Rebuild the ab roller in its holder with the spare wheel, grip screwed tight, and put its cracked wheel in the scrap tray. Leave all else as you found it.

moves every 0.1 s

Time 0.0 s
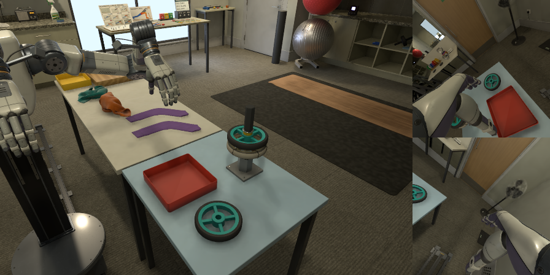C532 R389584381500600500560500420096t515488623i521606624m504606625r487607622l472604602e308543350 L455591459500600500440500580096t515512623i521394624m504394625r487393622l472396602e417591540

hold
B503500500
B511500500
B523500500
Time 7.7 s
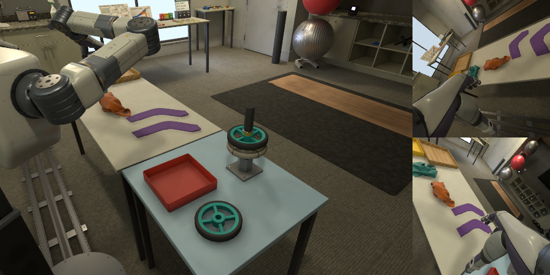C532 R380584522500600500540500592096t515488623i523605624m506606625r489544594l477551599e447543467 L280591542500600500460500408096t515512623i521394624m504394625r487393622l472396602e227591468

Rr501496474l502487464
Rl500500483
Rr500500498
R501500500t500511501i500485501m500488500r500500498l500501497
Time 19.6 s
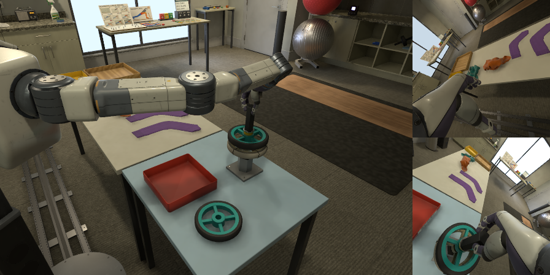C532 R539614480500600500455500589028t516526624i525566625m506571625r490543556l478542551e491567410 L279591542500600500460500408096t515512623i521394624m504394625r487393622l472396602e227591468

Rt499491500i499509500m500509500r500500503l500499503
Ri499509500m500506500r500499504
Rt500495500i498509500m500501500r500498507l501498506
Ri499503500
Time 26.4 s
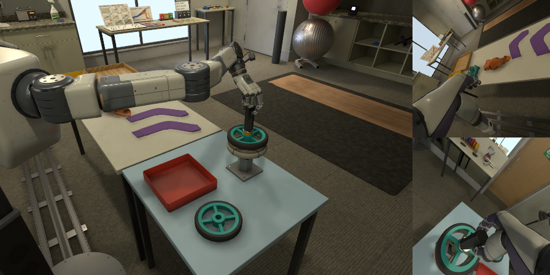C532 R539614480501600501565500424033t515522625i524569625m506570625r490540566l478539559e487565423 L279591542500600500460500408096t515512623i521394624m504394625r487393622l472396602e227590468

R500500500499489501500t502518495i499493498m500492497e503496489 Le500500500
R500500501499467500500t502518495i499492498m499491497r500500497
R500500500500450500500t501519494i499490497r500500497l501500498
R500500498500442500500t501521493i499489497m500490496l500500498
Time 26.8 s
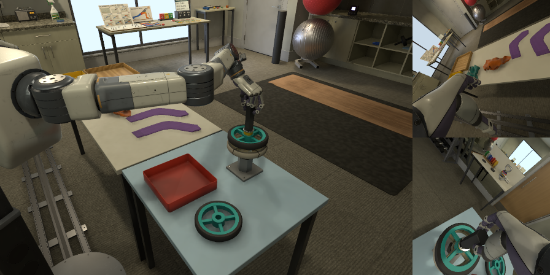C532 R539614480500600500584499446028t516526624i524568625m506569625r490540562l479539556e490564412 L279591542500600500460500408096t515512623i521394624m504394625r487393622l472396602e227590468

R500500498500441500500t501523493i498488497m500489496r500500497l500500498e506499443
R500500500500442500500t501525492i498487497m500488496r500500497l500500498
R500500501501444501500t501525491i498487496l500501498
R500500500501447501500t501524492m500489496r500501498l500501498
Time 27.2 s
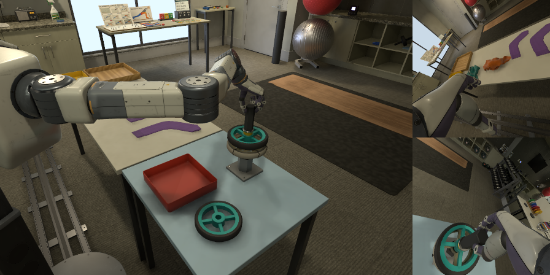C532 R539614480500600499594500535027t516526624i523568625m506568625r490540559l479540553e492564391 L279591542500600500460500408096t515512623i521394624m504394625r487393622l472396602e227590468

R501500500501451500500t500521493i499489497m500490496l500501498
R501500500501454500500t500520494i499490497m500491497r500501499
R501500500501457500500t499519494m500492497r500501499l500501499
R501500500500458500500t499518495i499491498
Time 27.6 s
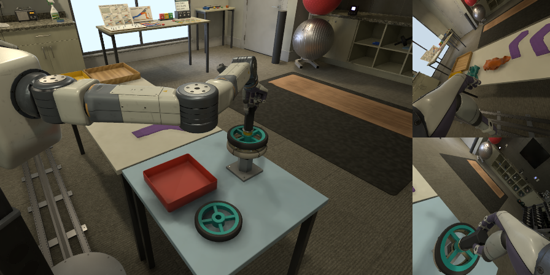C532 R539614480500600500553500585027t515526624i524568625m506568624r490541557l478541551e491566385 L279591542500600500460500408096t515512623i521394624m504394625r487393622l472396602e227590468

R501500501500458500500r499501499e502501513
R501500501500457500500r499501499
R500500500500457500500t500517495
R500500500500457499500
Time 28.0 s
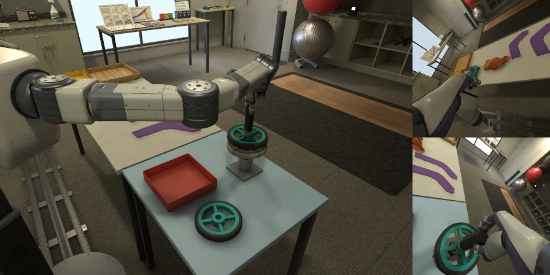C532 R539614480500600500503500600027t515526624i524568625m506568624r490542556l478542551e492567393 L279591542500600500460500408096t515512623i521394624m504394625r487393622l472396602e227590468

R500500501500458499500t500515496i499492498m501494498r500501499
R500500501500469500500t500507498i499497499m500497499
Rt500499500i500501500m500501500r500499500
Rt500498500i500503500m499502500r500499500
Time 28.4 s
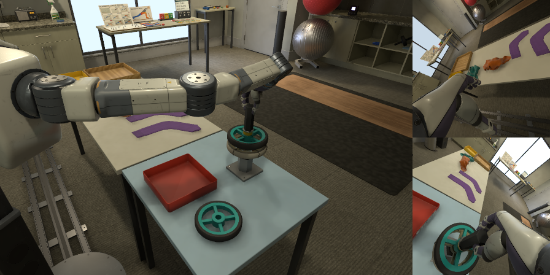C532 R539614480500600500455499589029t515524624i524569625m506569625r490542556l478542551e491567410 L279591542500600500460500408096t515512623i521394624m504394625r487393622l472396602e227590468

R500501499t500496500i500505500m500505500
Rt500494500i500506500m500506500r500500503l500499501
Rr500499504l501498505
R500500500r500499507l500499504
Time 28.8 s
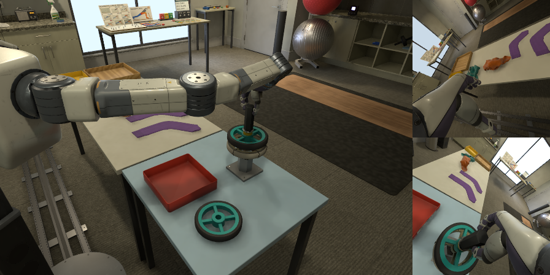C532 R539614480500600500455500589040t515520624i524574625m506574625r490541558l478541552e491568410 L279591542500600500460500408096t515512623i521394624m504394625r487393622l472396602e227590468

Rl500499503
Rm501500500r500500504l500500502
Rm501500501r500500502
Rr500500502l501500502
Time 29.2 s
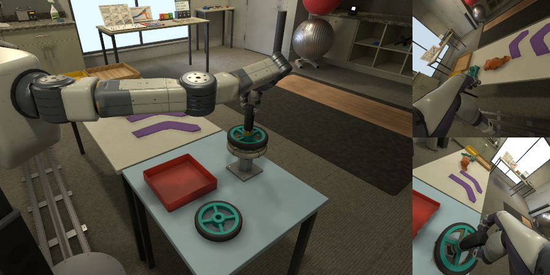C532 R539614480500600500455500589043t515518624i524575625m506575625r490540564l478540557e491568409 L279591542500600500460500408096t515512623i521394624m504394625r487393622l472396602e227590468

R501500500500505500500r500500502
R501500500500513500500l500500502
R500500499500526500500
R500500499500539500500l500500501
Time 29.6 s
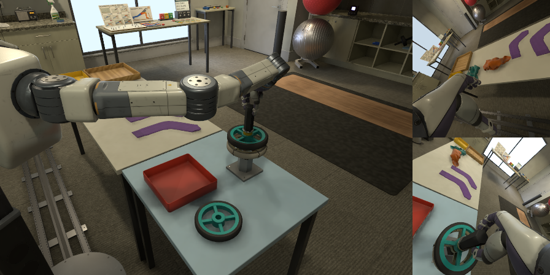C532 R540614480500600499473501596043t515518624i524575625m506575626r490540566l478540559e492568401 L279591542500600500460500408096t515512623i521394624m504394625r487393622l472396602e227590468

R500500499501545500500
R499499500501545500500
R499500501501544500500
R499500502501543500500
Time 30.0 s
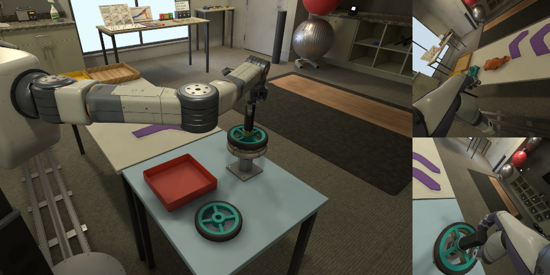C532 R540614480500600499535500594043t515518624i524575625m506575626r490540566l478540559e491567386 L279591542500600500460500408096t515512623i521394624m504394625r487393622l472396602e227590468

R499500501501543500500
R500500500500544501500
R501500500500548501500e502497515
R501500501500552500500
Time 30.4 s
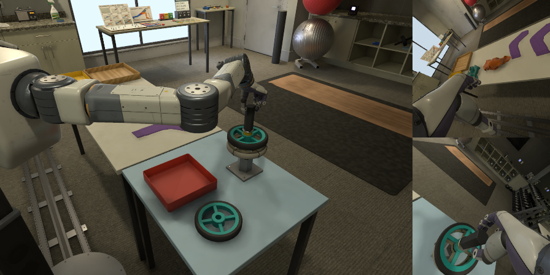C532 R539614480499600500583501556043t515518624i524575625m506575626r490540566l478540559e492566387 L279591542500600500460500408096t515512623i521394624m504394625r487393622l472396602e227590468

R500500502500555500500
R500500501499556500500e500497545 Le500500501
R501500500499556500500
R501499500499556500500t500505501i500496501m500494500
